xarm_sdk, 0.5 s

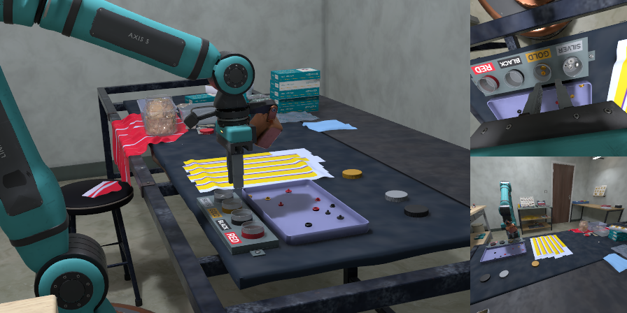R 409 -42 78, 0 -1 -100, 8 100 -1, 26. Camera -7 -1170 464, 33 90 -27, 93 -36 -5
arm.set_servo_cartesian([409.1, -42.3, 78.1, -179.7, -0.1, 175.3])
arm.set_gripper_position(203)

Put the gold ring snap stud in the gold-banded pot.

arm.set_servo_cartesian([498.6, 0.4, 51.9, -179.8, -0.1, 175.3])
